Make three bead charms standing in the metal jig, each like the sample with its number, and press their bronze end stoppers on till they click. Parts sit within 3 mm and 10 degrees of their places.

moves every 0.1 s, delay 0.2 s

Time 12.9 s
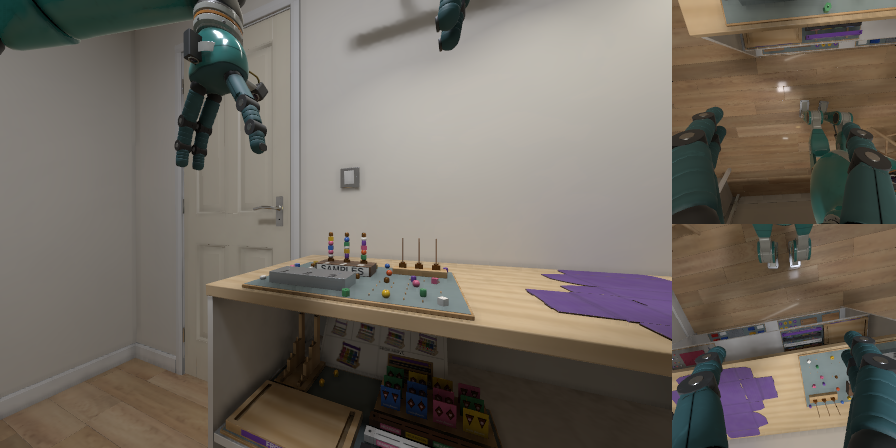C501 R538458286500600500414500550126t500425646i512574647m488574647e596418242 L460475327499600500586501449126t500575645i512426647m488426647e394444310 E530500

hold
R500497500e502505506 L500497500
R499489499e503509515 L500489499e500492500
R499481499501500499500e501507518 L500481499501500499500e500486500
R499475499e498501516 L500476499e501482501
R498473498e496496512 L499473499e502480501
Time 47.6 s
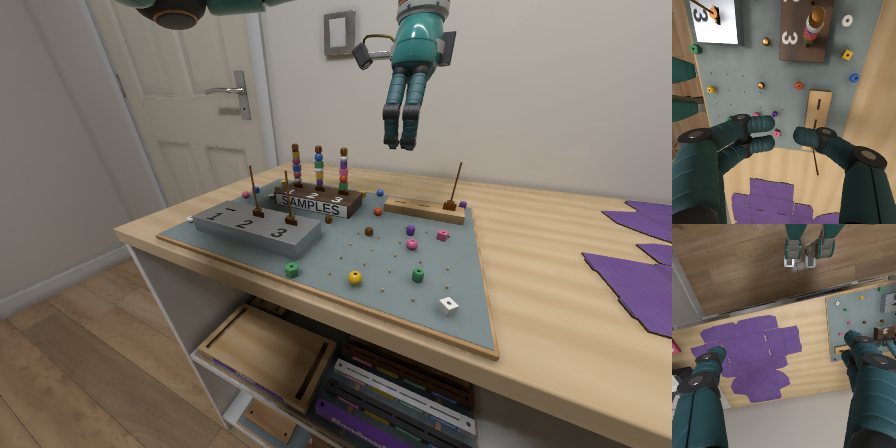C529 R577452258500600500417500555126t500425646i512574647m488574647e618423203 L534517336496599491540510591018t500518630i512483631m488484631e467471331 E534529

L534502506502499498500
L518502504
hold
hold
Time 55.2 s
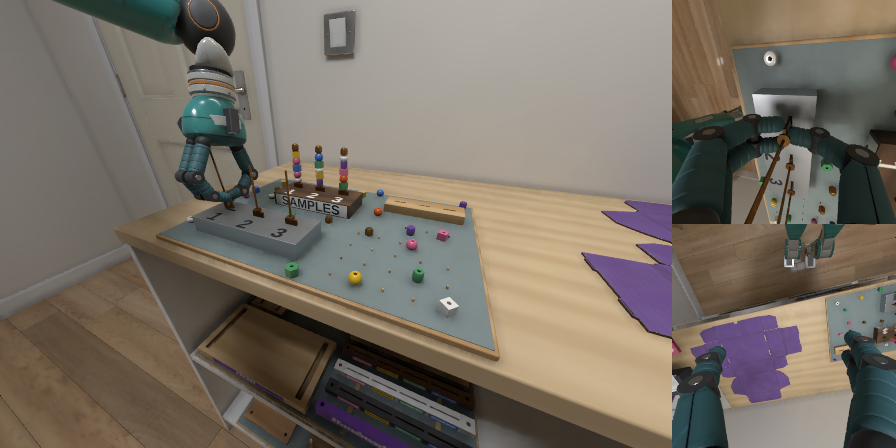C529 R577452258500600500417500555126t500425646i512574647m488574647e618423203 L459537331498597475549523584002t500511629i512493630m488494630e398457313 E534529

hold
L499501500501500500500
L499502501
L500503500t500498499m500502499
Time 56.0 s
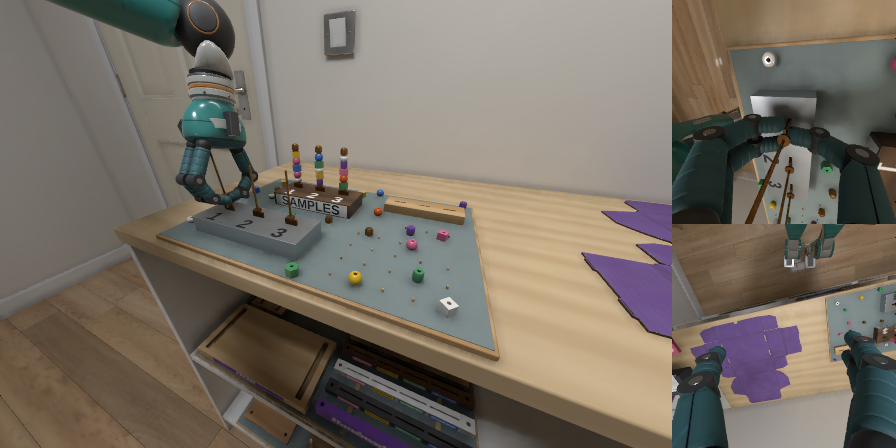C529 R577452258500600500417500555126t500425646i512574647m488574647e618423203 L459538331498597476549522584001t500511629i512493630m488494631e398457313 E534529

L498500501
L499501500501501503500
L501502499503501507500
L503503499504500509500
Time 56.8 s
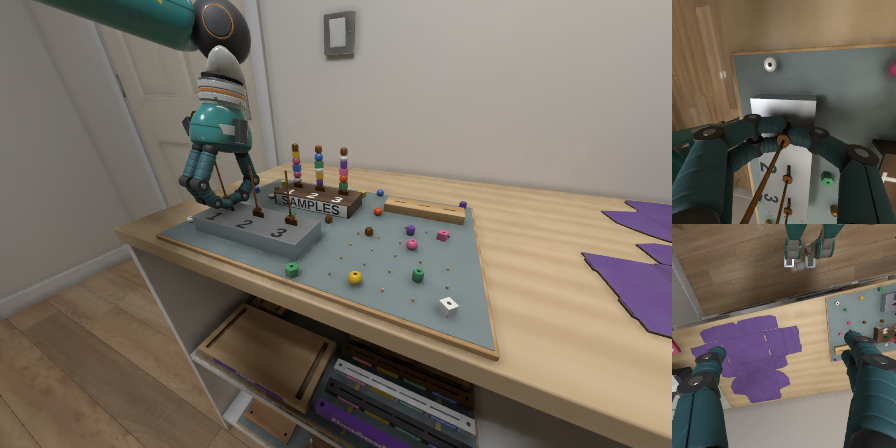C529 R577452258500600500417500555126t500425646i512574647m488574647e618423203 L459539331485597481547524585000t500511629i512493630m488494631e401461316 E534529

L500501500
hold
hold
Li500501500
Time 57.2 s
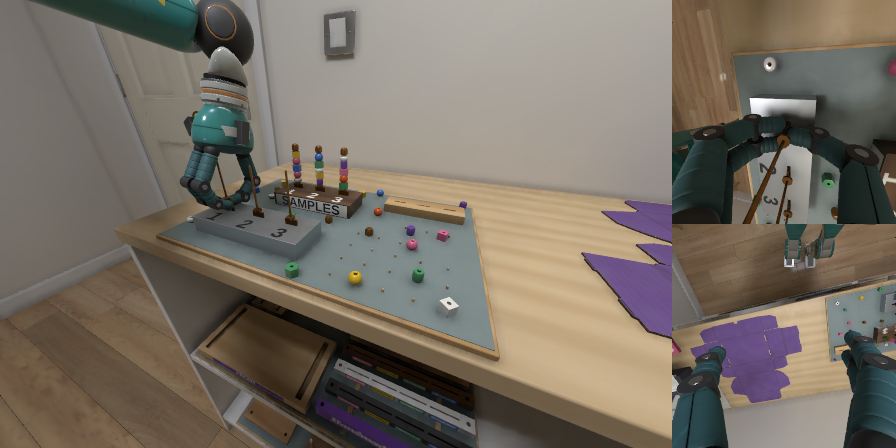C529 R577452258500600500417500555126t500425646i512574647m488574647e618423203 L459539331485597481547524585000t500511629i512493630m488494631e401461316 E534529

Lt500499500m500501500
Lt500501500i500499500m500499500
Lt500502500i500498500m500498500
Lt500504500i500496500m500496500
Lt500505500i500495500m500495500
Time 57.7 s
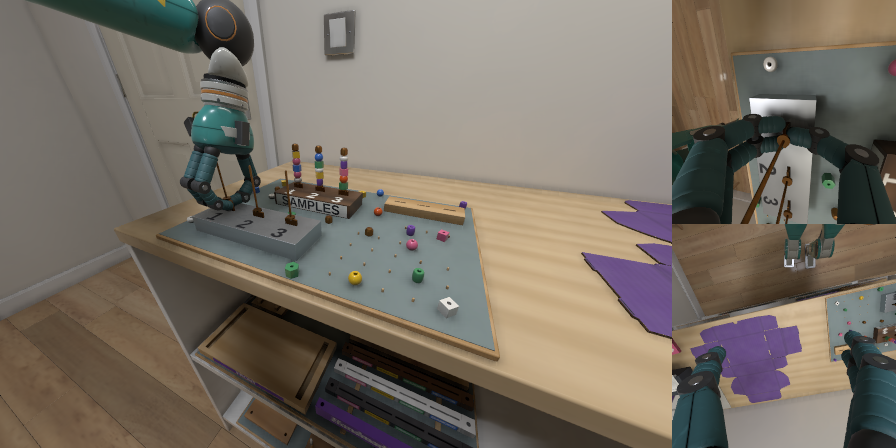C529 R577452258500600500417500555126t500425646i512574647m488574647e618423203 L459539331485597481547524585002t500512629i512493630m488493632e401461316 E534529

Lt500507500i500492500m500490499
Lm500492499
Lt500503500
Lt500501500m500498500
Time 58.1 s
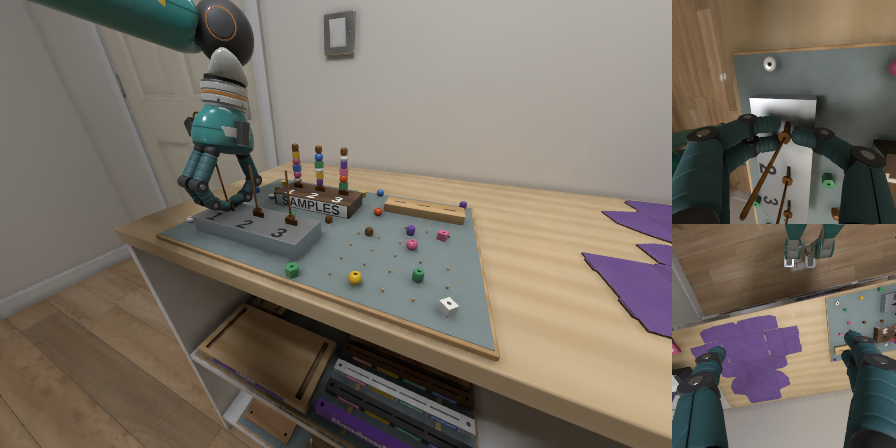C529 R577452258500600500417500555126t500425646i512574647m488574647e618423203 L459539331485597481547524585015t500518629i512486630m488486631e401461316 E534529

hold
Lt500499500
hold
hold
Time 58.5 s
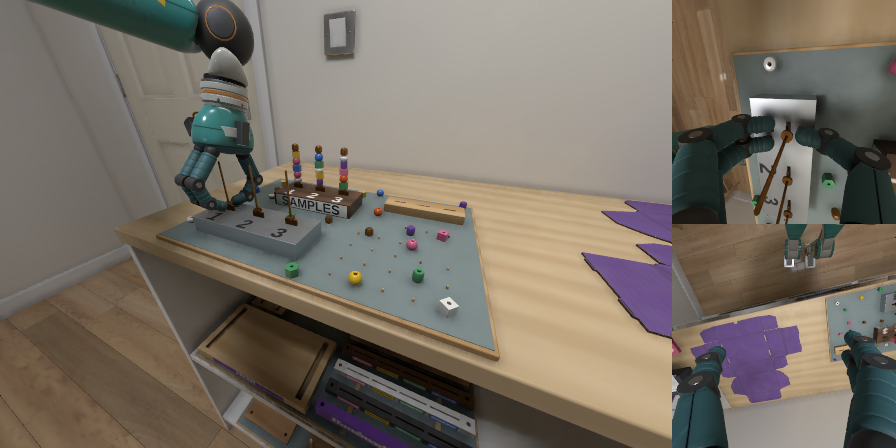C529 R577452258500600500417500555126t500425646i512574647m488574647e618423203 L459539331485597481547524585020t500520629i512483630m488483631e401461316 E534529

L497491500501502499500t500498500i500501500m500501500
L491483500503504497500t500497499i500502499m500503499
L475487502506508494500t500499500i500501500m500501500
L461497504507511492500t500498499i500502499m500502499
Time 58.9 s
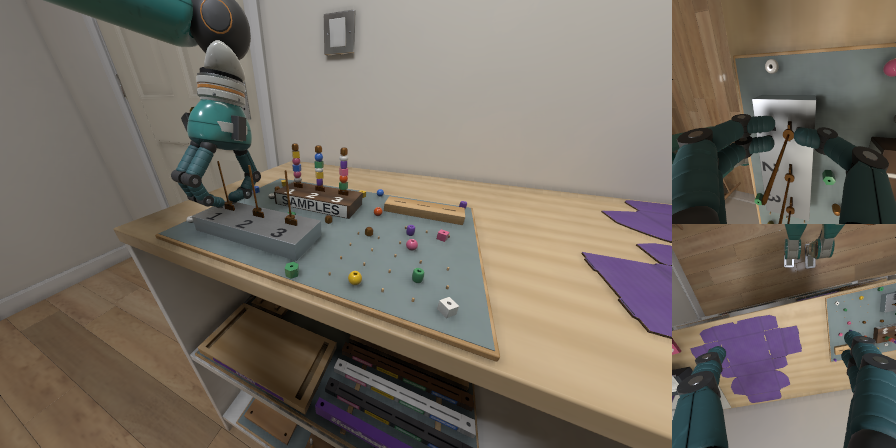C529 R577452258500600500417500555126t500425646i512574647m488574647e618423203 L457535331486598484550521584017t500517629i512484630m488484631e399457314 E534529

L463505504506510493500t500500501i500500501m500501500
L474509503505508495500m500500501
L486506502m500499501
L496502501501501499500m500499500
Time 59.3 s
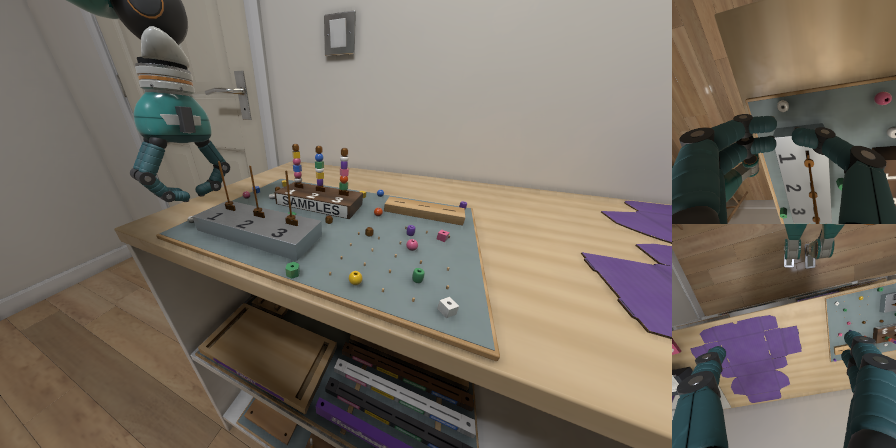C529 R577452258500600500417500555126t500425646i512574647m488574647e618423203 L443537333495600494563508577015t500517629i512485630m488485630e392442302 E534529

hold
L500500500
L500501500
L500507500
L500514500
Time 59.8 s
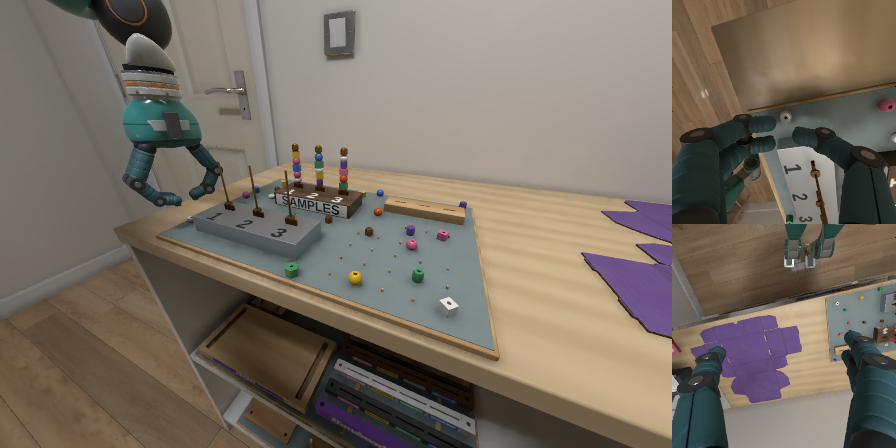C529 R577452258500600500417500555126t500425646i512574647m488574647e618423203 L442537333496600495564507576016t500517630i512484631m488484630e391441301 E534529

L501519500
L501519500
L500514500
L499508500
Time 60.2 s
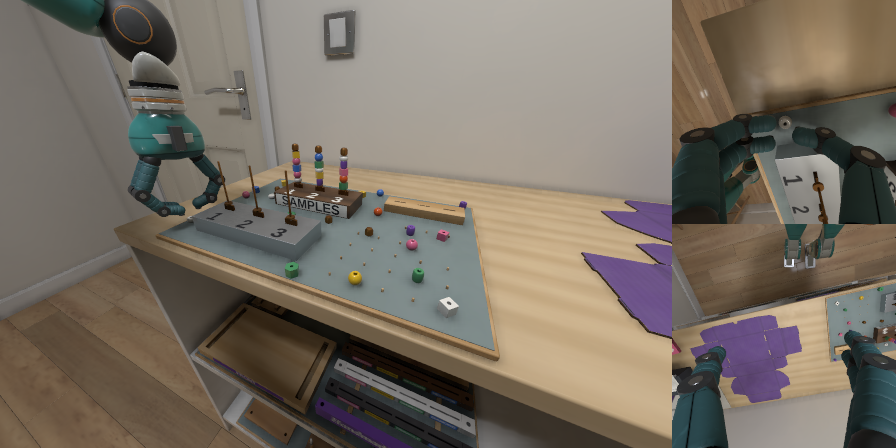C529 R577452258500600500417500555126t500425646i512574647m488574647e618423203 L442544333496600495564507576016t500517630i512484631m488484630e392445303 E534529

hold
L500501500
Lt500496500i500504500m500504500
Lt500495500i500505500m500505500
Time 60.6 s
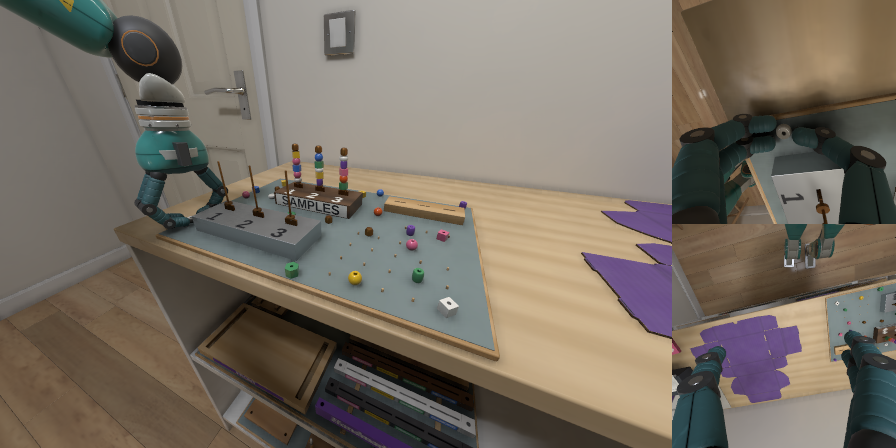C529 R577452258500600500417500555126t500425646i512574647m488574647e618423203 L442547333496600495564507576015t500517629i512484631m488484630e392447304 E534529

Li500505500
Lt500497500i500505500m500505500
Lt500497500i500505499m500505500
Lt500502500i500500499m500505500
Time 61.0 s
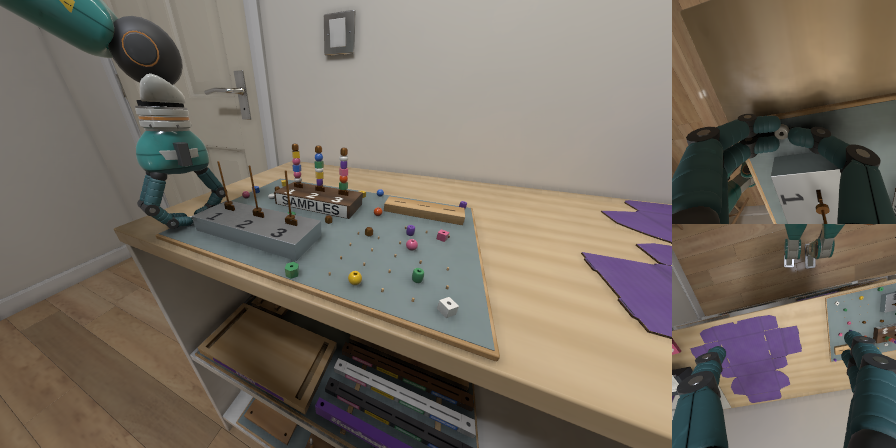C529 R577452258500600500417500555126t500425646i512574647m488574647e618423203 L442547333496600495564507576006t500512629i512489631m488489631e392447304 E534529

Lt500500499i500501499m500500499
hold
hold
Lt500499500
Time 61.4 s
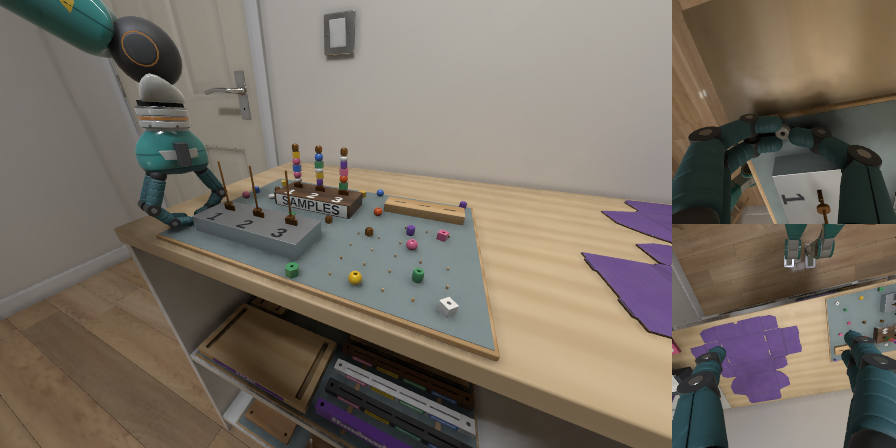C529 R577452258500600500417500555126t500425646i512574647m488574647e618423203 L442547333496600495564507576006t500513629i512490631m488491630e392447304 E534529

hold
hold
L500496500
L500490500
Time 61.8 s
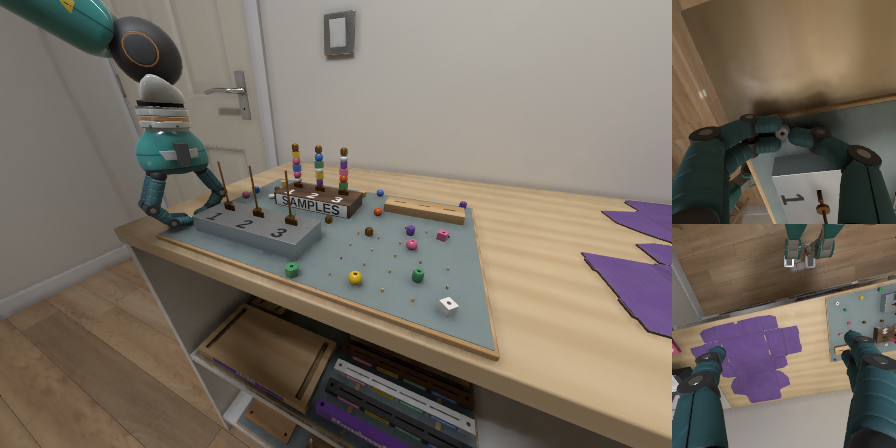C529 R577452258500600500417500555126t500425646i512574647m488574647e618423203 L442547333496600495564507576006t500513629i512490631m488490630e392447304 E534529

L501478500500503500500
L503466500500507500500m500501500
L511456499500511500500
L520453497499515500500
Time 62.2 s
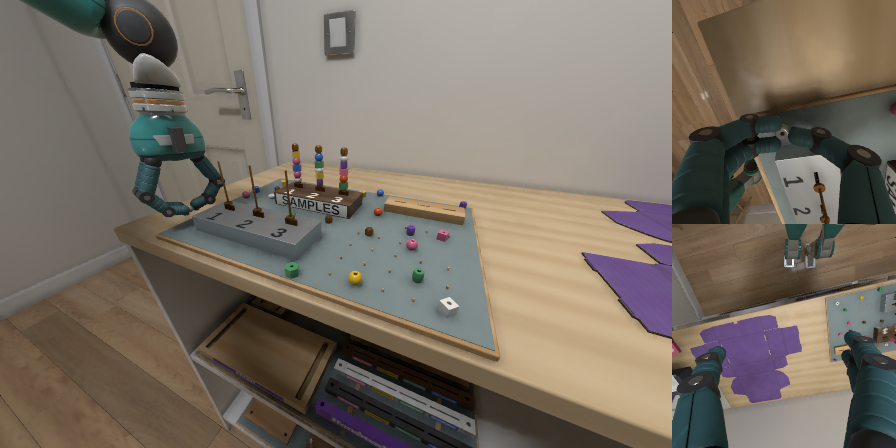C529 R577451258500600500417500555126t500425646i512574647m488574647e618423203 L443537333495600495568507573006t500513629i512490631m488490630e392441301 E534529

L528456496499517500500
L533462496500517500500
L529474497500513500500
L520486498499508500500
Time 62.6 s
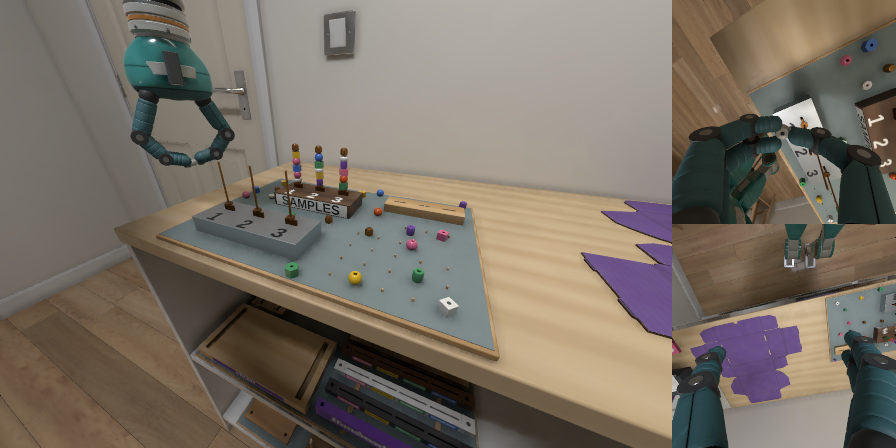C529 R577452258500600500417500555126t500425646i512574647m488574647e618423203 L454518332494600497583507555006t500513629i512490631m488490630e393441302 E534529

L510494499
L503498499500501500500
hold
hold
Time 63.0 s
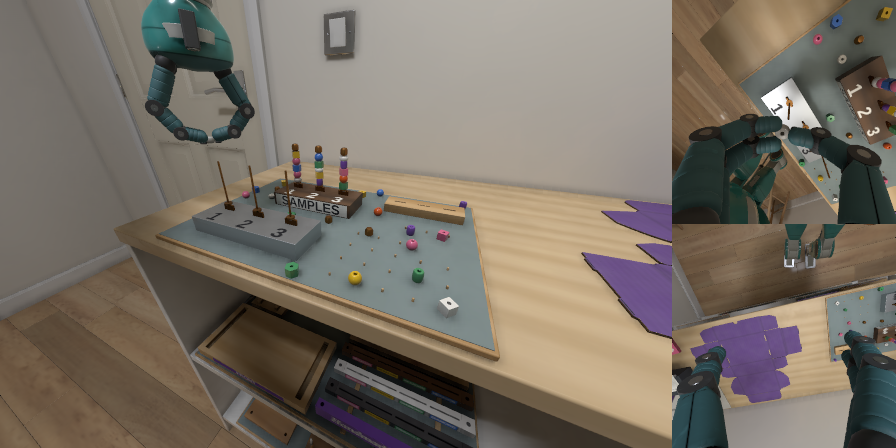C529 R577452258500600500417500555126t500425646i512574647m488574647e618423203 L459514331494600497587507548006t500513629i512490631m488490630e394445306 E534529

L502507502500500499500
L504513503
L502513502
L501510501
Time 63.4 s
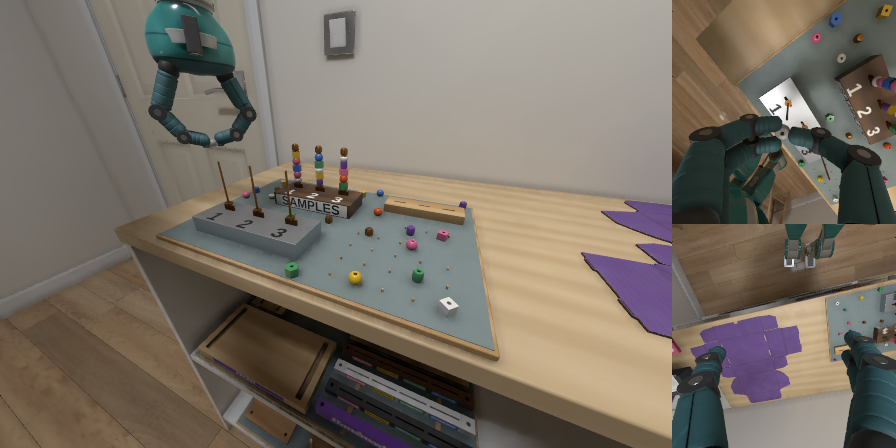C529 R577452258500600500417500555126t500425646i512574647m488574647e618423203 L460517332495600497587506548006t500513629i512490631m488490630e395446307 E534529

L500507500
L500504500
L500502500
hold
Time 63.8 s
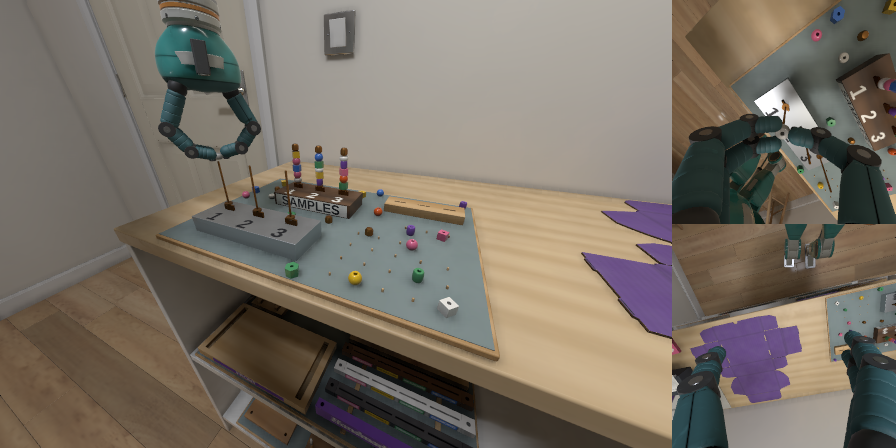C529 R577452258500600500417500555126t500425646i512574647m488574647e618423203 L460520332495600497587506548006t500513629i512490631m488490630e395448308 E534529

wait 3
L500501500
hold
L500502500
L500503500
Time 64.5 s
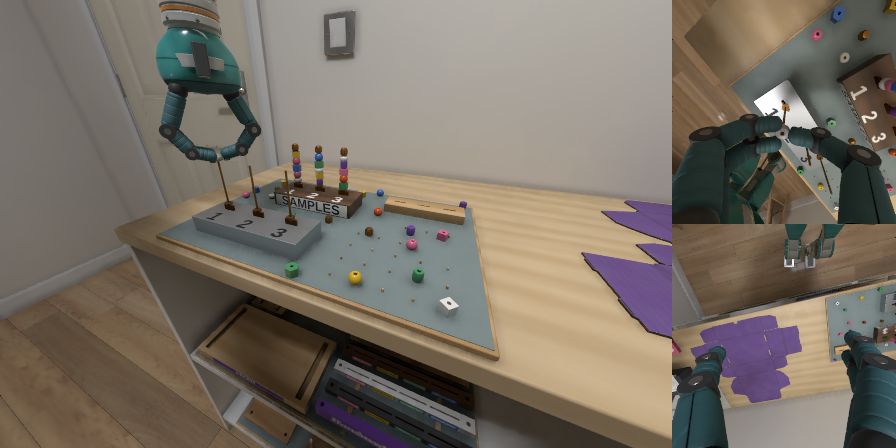C529 R577452258500600500417500555126t500425646i512574647m488574647e618423203 L460521332495600497587506548006t500513629i512490631m488490630e395448308 E534529

L500505500
L500511500
L500518500
L500522500e502506504
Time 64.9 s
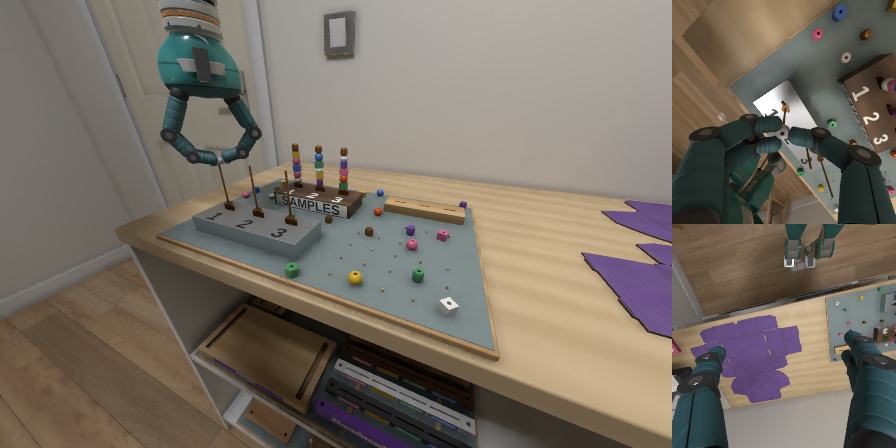C529 R577452258500600500417500555126t500425646i512574647m488574647e618423203 L460523332495600497587506548006t500513629i512490631m488490630e395449308 E534529

L500522501
L500521501
L500522500
L500514500
